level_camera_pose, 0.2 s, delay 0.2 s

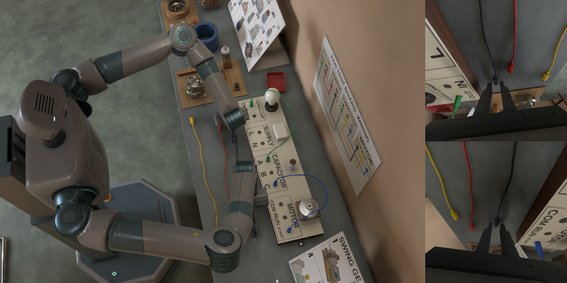R 27 1523 395, 9 81 -59, 99 1 16, 22. L -59 1523 898, -12 81 57, -98 0 -21, 22. Base. Camera 1555, -7 89 45, 100 8 0
R507881349509581441599501516022 L485881475488581557402500479022 B500500500

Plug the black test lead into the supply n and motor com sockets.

R507885349509581442599500515022 L485885475488581557402501478022
